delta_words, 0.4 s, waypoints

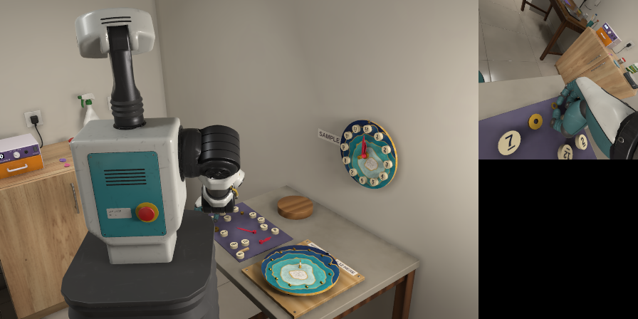R -156 916 1474, -1 100 0, -97 -1 23, 3, tips 18 31 106, 19 55 108, 6 44 67, -10 41 60, -21 40 54. Base. Camera 1729, -1 41 91, 100 4 0

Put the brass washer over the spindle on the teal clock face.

R right 55 up 23 near 54 ccw 7 close 2t500501499i501497498m500500500r500500500l500500501 B500500500
